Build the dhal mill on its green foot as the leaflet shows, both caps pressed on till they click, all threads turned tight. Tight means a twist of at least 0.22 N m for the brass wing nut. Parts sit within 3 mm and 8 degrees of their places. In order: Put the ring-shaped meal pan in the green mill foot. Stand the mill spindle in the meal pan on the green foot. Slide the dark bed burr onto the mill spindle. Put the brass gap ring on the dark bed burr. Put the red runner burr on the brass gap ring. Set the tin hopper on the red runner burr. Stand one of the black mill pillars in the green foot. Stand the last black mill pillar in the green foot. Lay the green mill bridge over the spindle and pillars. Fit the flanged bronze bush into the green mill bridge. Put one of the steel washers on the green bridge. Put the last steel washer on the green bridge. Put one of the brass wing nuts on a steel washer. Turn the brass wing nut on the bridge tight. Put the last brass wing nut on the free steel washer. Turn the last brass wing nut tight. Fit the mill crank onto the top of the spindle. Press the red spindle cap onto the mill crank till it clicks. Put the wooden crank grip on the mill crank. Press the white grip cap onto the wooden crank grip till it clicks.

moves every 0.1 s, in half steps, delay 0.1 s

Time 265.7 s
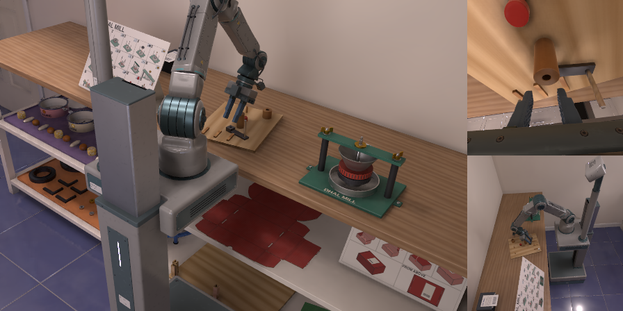C533 R504719652465587464572500430035e486603628

R500532497
R500524500
hold
hold
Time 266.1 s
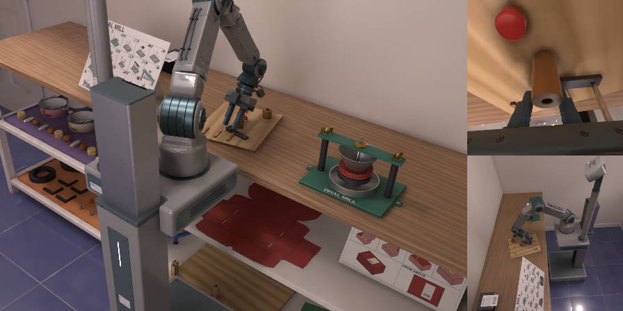C533 R504726651464586464571500430035e488607632

R500500500500500500465
hold
hold
hold
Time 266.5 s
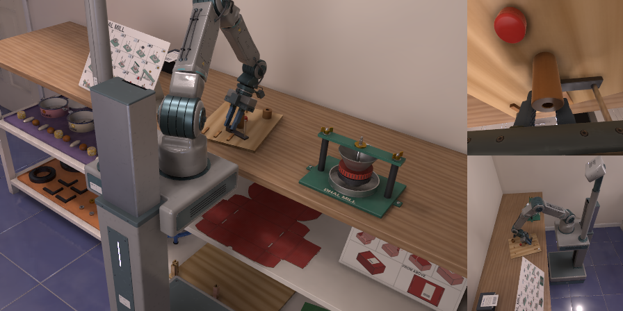C533 R504726651464586464571500430024e488607632

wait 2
R501482498500504500500
R505462497500510500500
R517440485500520500500
R533430475500528500500
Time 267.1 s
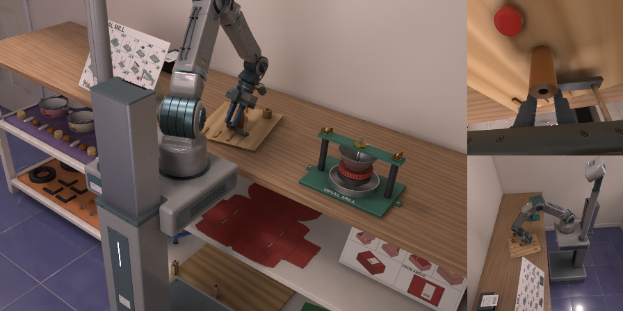C533 R505721651463586466568500426024e488605630

R551432461500530500500
R564442448500530500500e521466458
R571452442500528500500
R575458440500526500500
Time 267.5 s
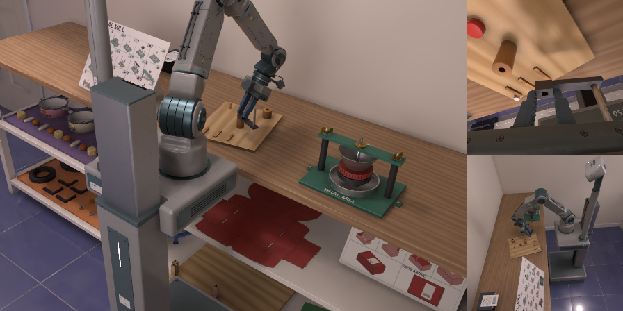C533 R516708642456587476549501413024e491596619

R577462438497526500500
R577464438497526500500
R577464438500528500500
R577464438500528500500
